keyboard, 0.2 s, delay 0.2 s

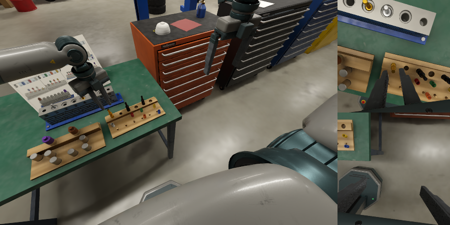R 211 297 447, 0 100 0, 92 0 39, 128. L -302 461 386, 0 100 0, 61 0 80, 26. Base. Camera 584, 0 80 59, 100 0 0

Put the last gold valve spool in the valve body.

L> d1 f6 s1
